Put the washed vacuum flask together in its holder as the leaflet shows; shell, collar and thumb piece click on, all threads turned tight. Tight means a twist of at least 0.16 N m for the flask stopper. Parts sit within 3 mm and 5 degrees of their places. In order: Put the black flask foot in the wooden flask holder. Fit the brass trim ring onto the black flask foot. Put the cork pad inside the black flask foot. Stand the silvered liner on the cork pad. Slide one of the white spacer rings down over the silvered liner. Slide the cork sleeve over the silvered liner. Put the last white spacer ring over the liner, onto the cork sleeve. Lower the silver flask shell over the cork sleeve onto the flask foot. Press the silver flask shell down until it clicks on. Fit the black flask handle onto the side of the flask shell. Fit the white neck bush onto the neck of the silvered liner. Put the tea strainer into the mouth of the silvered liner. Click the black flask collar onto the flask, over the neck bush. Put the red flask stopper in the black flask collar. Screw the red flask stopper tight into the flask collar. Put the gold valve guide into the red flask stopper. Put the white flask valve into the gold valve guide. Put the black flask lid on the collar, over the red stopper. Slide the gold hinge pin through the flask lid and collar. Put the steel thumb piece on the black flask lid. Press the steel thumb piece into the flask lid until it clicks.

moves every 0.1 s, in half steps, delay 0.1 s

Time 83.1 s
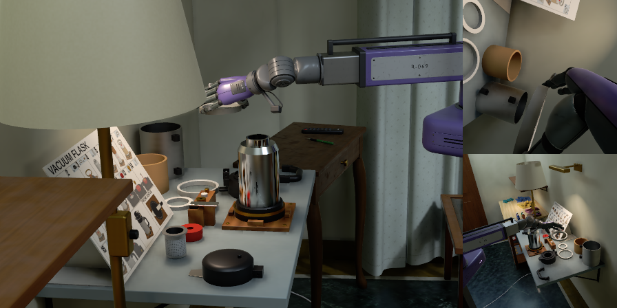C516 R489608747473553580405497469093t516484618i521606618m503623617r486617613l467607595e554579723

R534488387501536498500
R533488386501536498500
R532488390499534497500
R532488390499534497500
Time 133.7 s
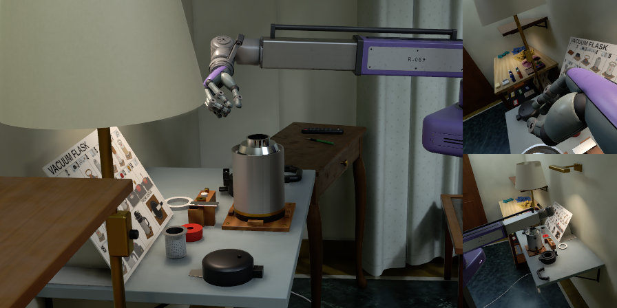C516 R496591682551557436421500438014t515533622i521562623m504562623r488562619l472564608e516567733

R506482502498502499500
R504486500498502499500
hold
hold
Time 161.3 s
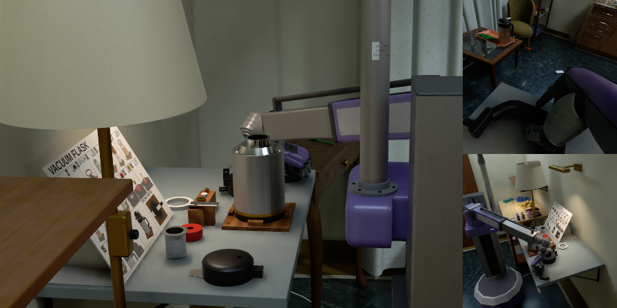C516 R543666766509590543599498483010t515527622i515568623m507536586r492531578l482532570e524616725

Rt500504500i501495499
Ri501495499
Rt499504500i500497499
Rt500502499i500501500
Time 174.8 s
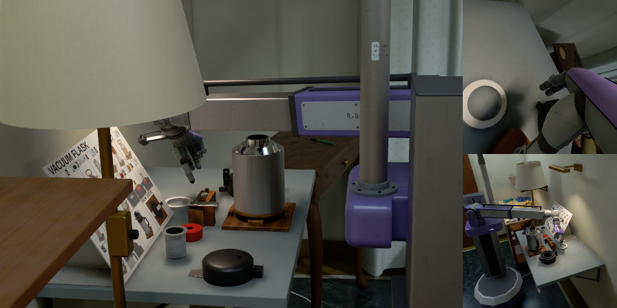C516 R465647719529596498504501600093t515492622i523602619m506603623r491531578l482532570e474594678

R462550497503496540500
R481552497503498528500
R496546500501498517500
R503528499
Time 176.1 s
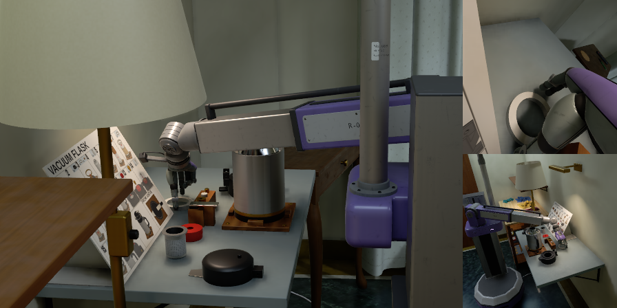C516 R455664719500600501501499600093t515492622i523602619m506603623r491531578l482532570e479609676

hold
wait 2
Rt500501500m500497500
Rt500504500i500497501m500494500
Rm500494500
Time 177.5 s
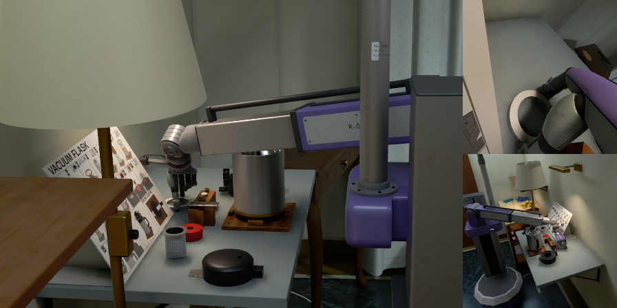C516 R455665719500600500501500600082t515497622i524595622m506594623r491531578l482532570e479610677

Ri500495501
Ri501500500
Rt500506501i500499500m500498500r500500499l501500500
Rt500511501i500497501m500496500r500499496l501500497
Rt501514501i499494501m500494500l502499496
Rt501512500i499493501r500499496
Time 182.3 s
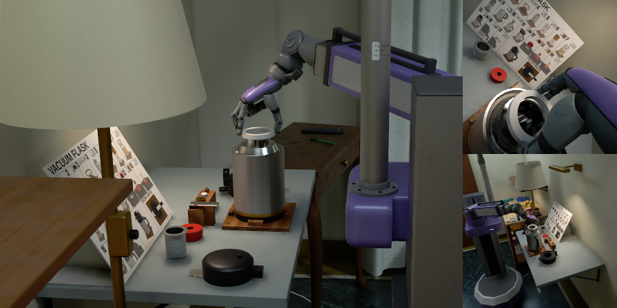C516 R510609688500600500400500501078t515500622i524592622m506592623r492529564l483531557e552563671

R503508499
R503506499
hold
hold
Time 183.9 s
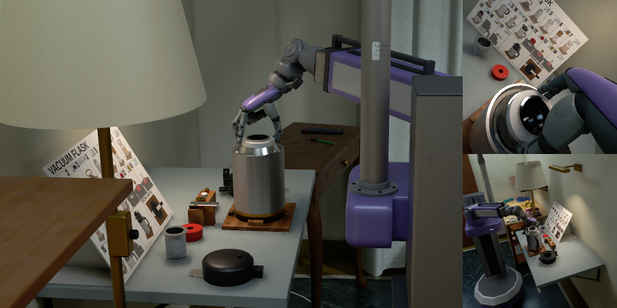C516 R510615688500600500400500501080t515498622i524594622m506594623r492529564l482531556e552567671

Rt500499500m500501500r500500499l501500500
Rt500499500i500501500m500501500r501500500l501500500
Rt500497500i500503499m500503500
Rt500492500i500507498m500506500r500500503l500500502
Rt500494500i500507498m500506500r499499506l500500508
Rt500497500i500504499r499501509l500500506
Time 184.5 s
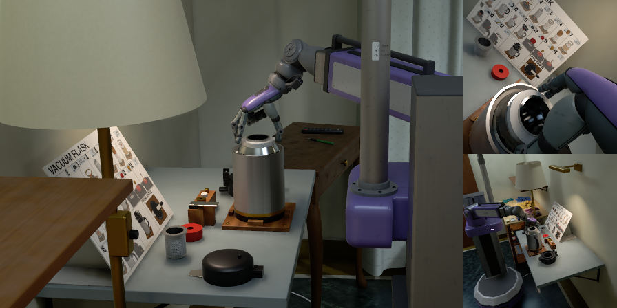C516 R510615688500600500400500501093t515492622i524600620m506599623r492529567l483531559e552567671

R501494498t500502500l500501509
R501478498i500499500r500501505l500501505
R499462497r499502505l500502507
R483458486r499501503
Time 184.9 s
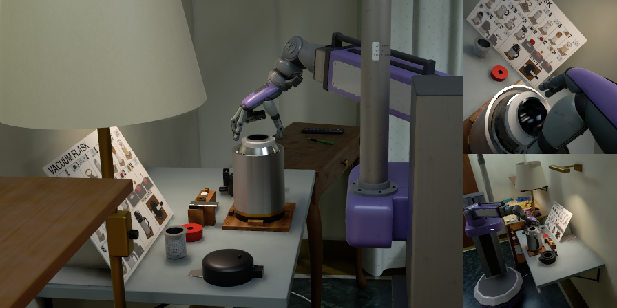C516 R510612688500600500400500501092t515493622i524601620m506600623r492530574l482531566e552566671

R462462471r499501502l500501502
R438470456r500500501l500500502
R424476444
R419482441
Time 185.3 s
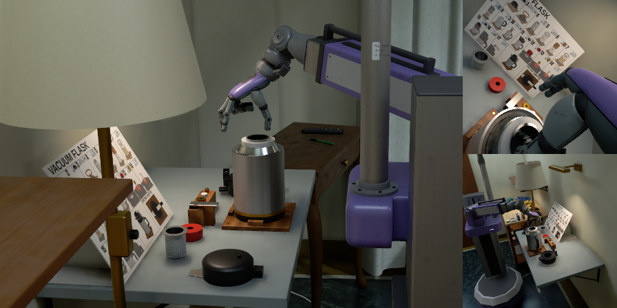C516 R501605682500600500400500501092t515493622i524600620m506600623r491531578l482532569e546560667

R426488446
R450508463
R477524481501500503500
R494522494
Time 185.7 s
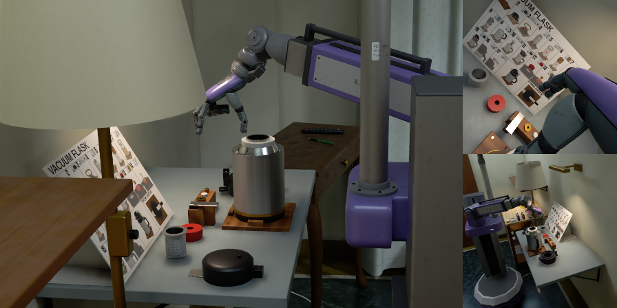C516 R487605672501600500400501501092t515493622i524600620m506600623r491531578l482532570e533558659

R501508498
hold
hold
hold
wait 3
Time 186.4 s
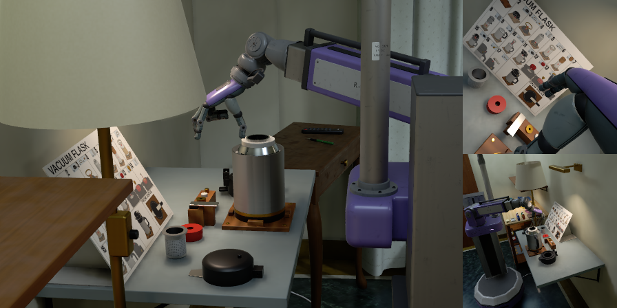C516 R487607672500600500400500501092t515493622i524600620m506600623r491531578l482532570e533561658

B501498503
B507490513
B516478529
B526467545
B533459557
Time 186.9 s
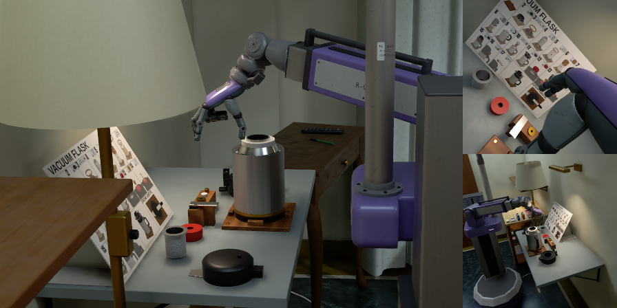C516 R487607669500600500400500497092t515493622i524600620m506600623r491531578l482532570e535561657

B536455563
B538453566
B536455563
B532460556
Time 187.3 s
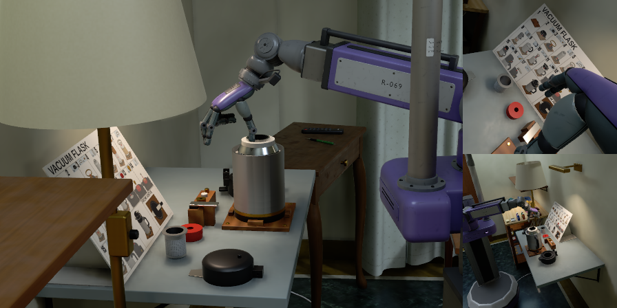C516 R493607659499600500402500479092t515493622i524600620m506600623r491531578l482532570e541561655

B524468544
B516479529
hold
hold
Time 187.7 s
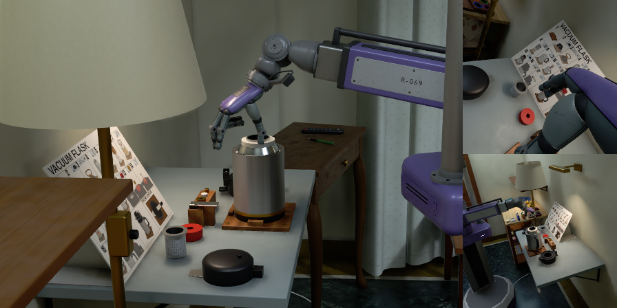C516 R498607652499600500406499467092t515493622i524600620m506600623r491531578l482532570e546561654

R499500497
hold
hold
hold
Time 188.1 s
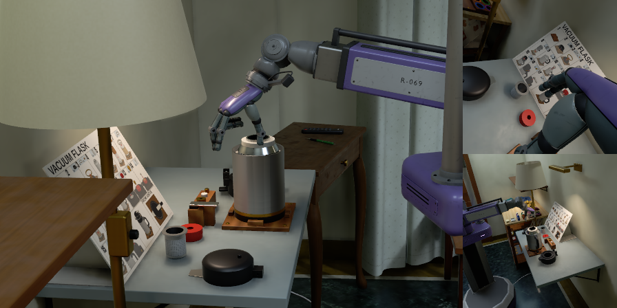C516 R498607651500600500406500466092t515493622i524600620m506600623r491531578l482532570e546561654

hold
hold
R487512494t500502500i500492503m500498500
R471526486t500506500m500496500
R448542477t500509500i500494502
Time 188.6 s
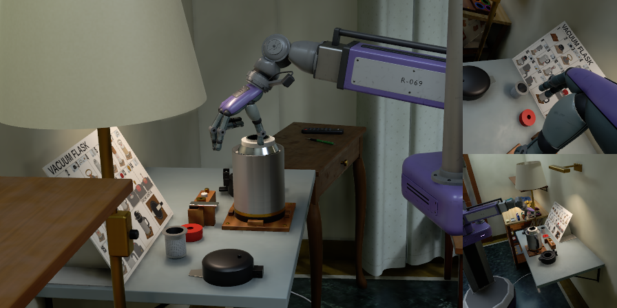C516 R497608651499600500406499466091t515494622i524599620m506600623r491531578l482532570e546562654

R435552473499500502500t500504500i500499500m500496500
R428562468t500504500i500499500m500496500
R426562467m501496500
R426562467t500503500i500498500m501500500r500500499
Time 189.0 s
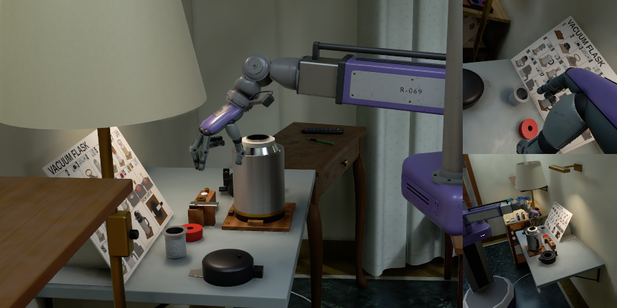C516 R484619646500600500406500466079t515501622i524593622m506595623r491531578l482532570e534570651

R426562467500502504500t500509500i500495501m500496500r500499497l501500498
R424564466t500501500i500500501m500499500r500500499l500501501
R428564468
R442562475
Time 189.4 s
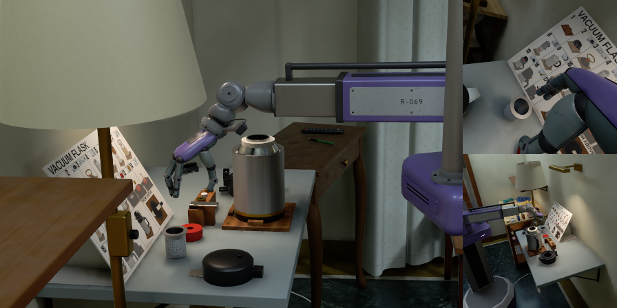C516 R469632639499600499406499467069t515507622i524589623m506592623r491531577l482532569e519581646

R461560482
R481552493
R494542498
R503524499
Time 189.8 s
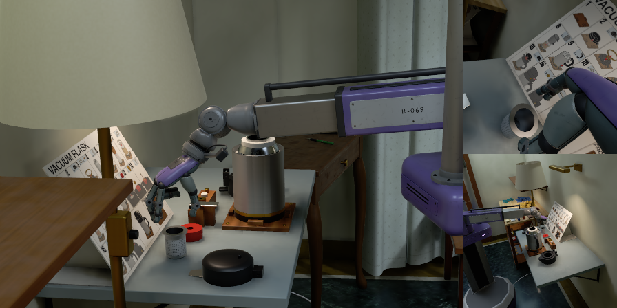C516 R459646635498600499406498467073t515504622i524591623m506592623r491531578l481533570e510594643

R503506499
hold
hold
R502508501
R502516501
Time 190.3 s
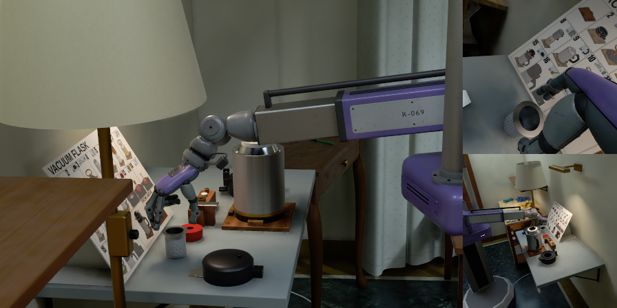C516 R459648635498600499406498467073t515504622i524591623m506592623r491531578l481533570e510595643

R502520501
R500516500
R500510500
hold
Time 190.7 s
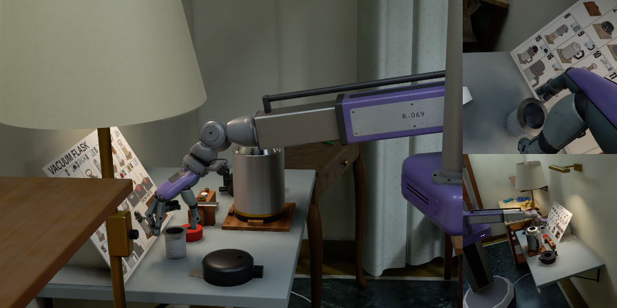C516 R459652635498600499406498467073t515504622i524591623m506592623r491531578l481533570e510598643

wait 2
Rt500503500i500496501m500497500
Rt500504500i500495501m500496500
Rm500496500
Rt500503500m500495500
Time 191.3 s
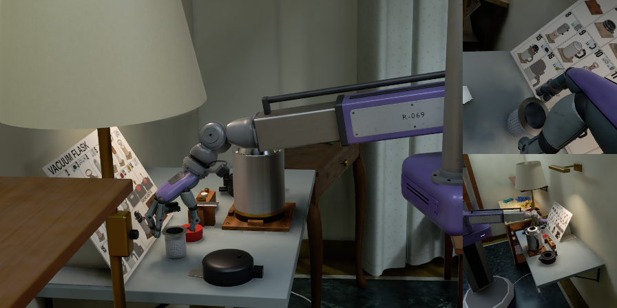C516 R459652635498600499406498467067t515506622i524587623m506589623r491531578l481533570e510599643

Rt500503500m500495500
Rm500495500
Rt500503500i500504500m500495500
Rt500503500m500495500
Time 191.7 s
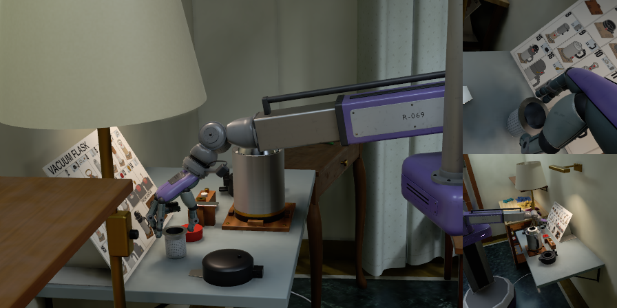C516 R459652635498600499406498467060t515509622i524586623m506584623r491531578l481533570e510599643

Rt500503500m500494500
Rt500503500i500502500m500494500
Rt500501499i500499500m500498499l501500500
Rt500507499i500497500m500497499r500499498l501499498
Rt500512499i499495501m500495499r500499496l502499496
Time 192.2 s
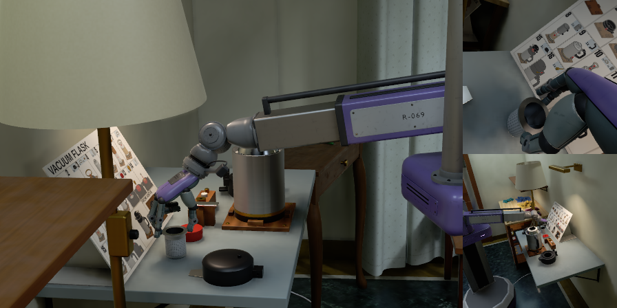C516 R459652635498600499406498467059t515511622i524590623m506580623r491531578l482533570e510599643

Rt500512499i500495501m500494499
Rt500511499i500495501m500491499r500499496l502499496
Rm500490498r500499496l501499496
Rr500499496
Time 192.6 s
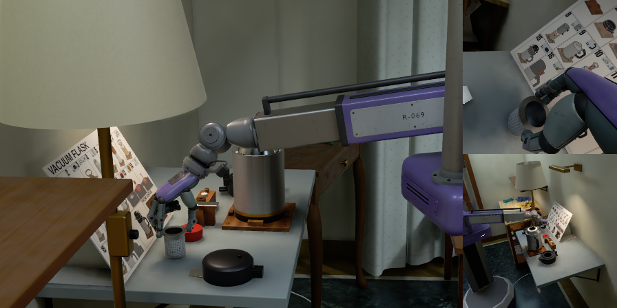C516 R459652635498600499406498467053t516514622i524584624m506581623r492530574l483531565e510599643

Rr500499496l501499496
Rr500499496l501500496
R502494501
R502476501r500499496l501500498
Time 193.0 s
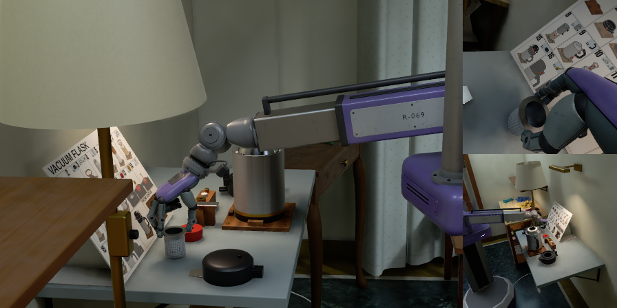C516 R459652635498600499406498467053t516514622i524583624m506581623r492529569l484530560e510598643

R503454502r500499496l500500498
R506426513
R509410530
R517408556t499510498r500500497l500501499
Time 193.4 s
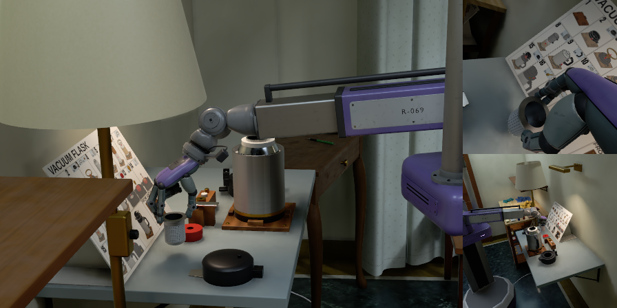C516 R460641637498600500406498467053t516514622i524583624m506581623r492528567l483530558e510592644

R523418576
R527424588
R531426589
R540428582
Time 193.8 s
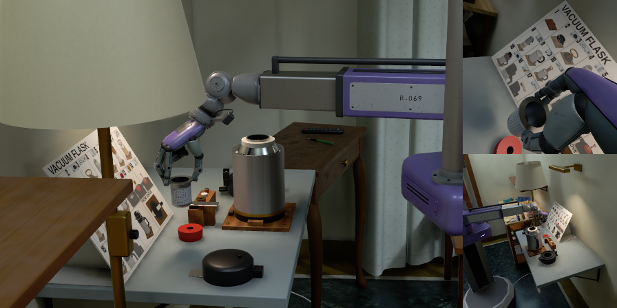C516 R464625652498600499406498467053t515514622i524583624m506581623r492528565l483531556e514577655

R548428578
R558430573r500501498
R570434566
R581438559
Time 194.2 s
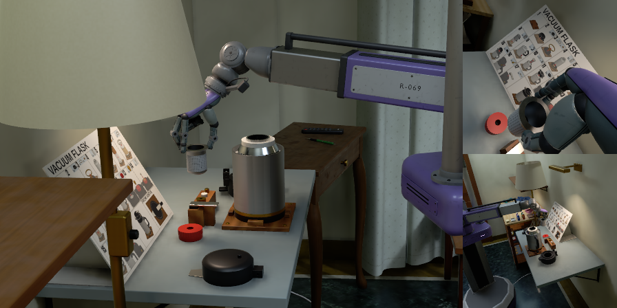C516 R476609670497600499406497467053t515514622i524583624m506581623r492528564l483531556e525562672

R585440552
R590440548
R591442546
R594442546
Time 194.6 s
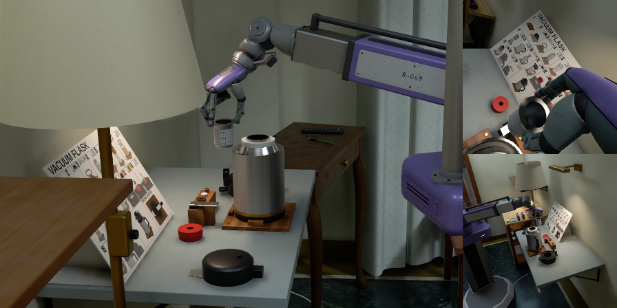C516 R492598679497600499406497467053t515514622i524583624m506581623r492529564l483531556e537555678

R591448544
R573474535
R550504525
R525524513
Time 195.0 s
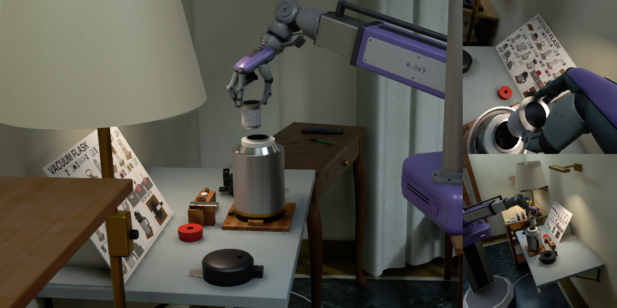C516 R508591687497600499406497467053t515514622i524583624m506581623r492529564l483531556e553547684

R510530504
R503522499
hold
R503498499
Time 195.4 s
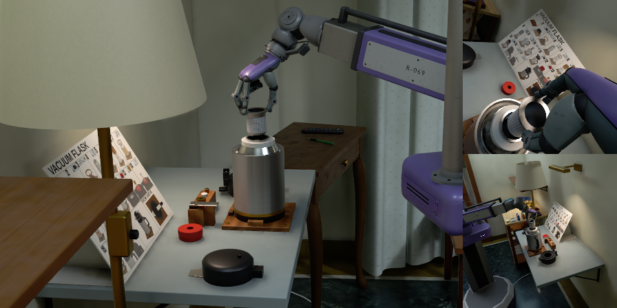C516 R510596688498600499406498467053t515514622i524583624m506581623r492529564l483531556e555552685

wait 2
R504500500497500501500
R507502500494500501500
R507510500496500502500
R504518500
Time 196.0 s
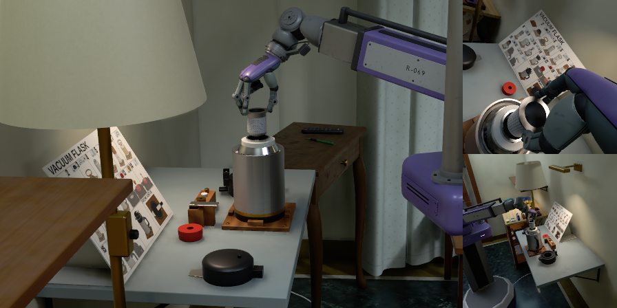C516 R511596688498600498406497467053t515514622i524583624m506581623r492529564l483531556e556552686

R503526499
R501532498
R501534498
R503538499
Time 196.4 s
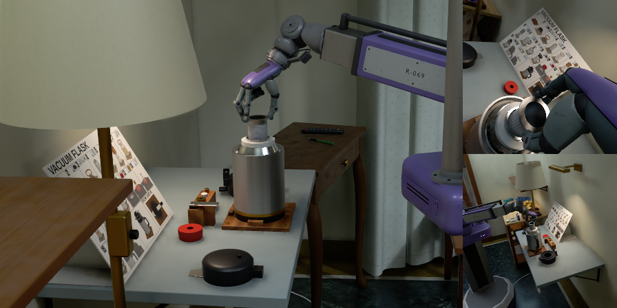C516 R511601688497600497406496467053t515514622i524583624m506581623r492529564l483531556e556557686

R503534499
R503530499
R503522499
R503516499
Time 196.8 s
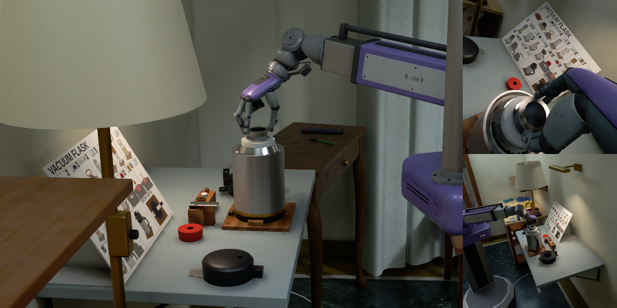C516 R511609688497600497406496467053t515514622i524583624m506581623r492529564l483531556e557564686

R503508499
hold
hold
Rt500507499m500492498
Rt500502500m500497500r500500499
